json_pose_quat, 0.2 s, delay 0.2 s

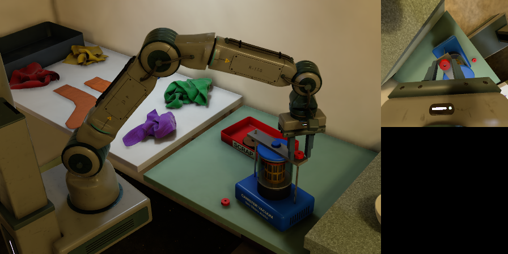R 460 -434 1022, 0 0 -100, -85 53 0, 35. Base. Camera -426 -1059 1792, 54 65 -54, 75 -66 -5
{"arm": {"position": [0.460, -0.434, 1.022], "rotation": [0.000, 0.483, -0.875, 0.000], "gripper": 0.035}, "base": [0.000, 0.000, 0.000]}

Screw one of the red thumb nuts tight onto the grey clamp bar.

{"arm": {"position": [0.460, -0.433, 1.022], "rotation": [0.000, 0.793, -0.609, 0.001]}}
